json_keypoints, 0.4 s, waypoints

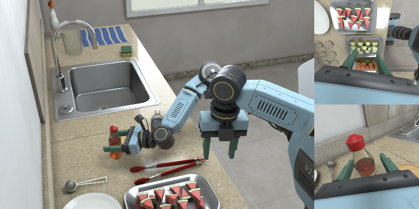R 656 -411 1022, 86 -45 -23, -46 -89 1, 77. L 428 -7 1249, 0 0 -100, -97 23 0, 55. Camera 772 580 1841, -24 -80 -55, -96 29 0
{"right": {"points": [552.6, -357.3, 1049.3, 678.5, -368.1, 1021.2, 634.2, -454.1, 1022.5]}, "left": {"points": [427.4, -7.2, 1368.6, 391.2, 1.8, 1248.5, 464.4, -15.8, 1248.7]}}

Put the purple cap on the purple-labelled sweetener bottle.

{"right": {"points": [509.1, -332.2, 1080.1, 634.4, -342.7, 1049.6, 589.7, -428.6, 1049.5]}}
